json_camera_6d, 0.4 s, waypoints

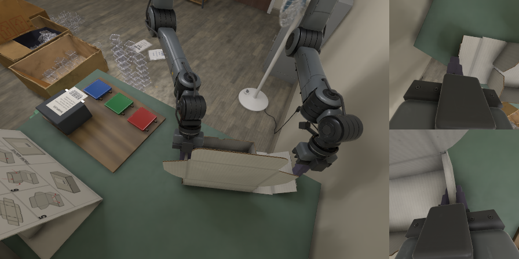R -32 119 622, -12 88 46, -99 -12 -2, 13. L 342 140 599, -9 68 72, -99 -11 -1, 0. Base. Camera 1457, 8 -52 -85
{"right": {"position": [-0.032, 0.119, 0.622], "rotation": [-0.033, 0.458, -0.888, -0.992, -0.120, -0.025], "gripper": 0.013}, "left": {"position": [0.342, 0.140, 0.599], "rotation": [-0.074, 0.720, -0.690, -0.994, -0.113, -0.012], "gripper": 0.000}, "base": [0.000, 0.000, 0.000]}

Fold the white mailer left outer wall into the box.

{"right": {"position": [-0.030, 0.120, 0.626], "rotation": [-0.026, 0.433, -0.901, -0.993, -0.114, -0.026], "gripper": 0.004}, "left": {"position": [0.325, 0.130, 0.590], "rotation": [-0.074, 0.721, -0.689, -0.993, -0.119, -0.019], "gripper": 0.000}, "base": [0.000, 0.000, 0.000]}
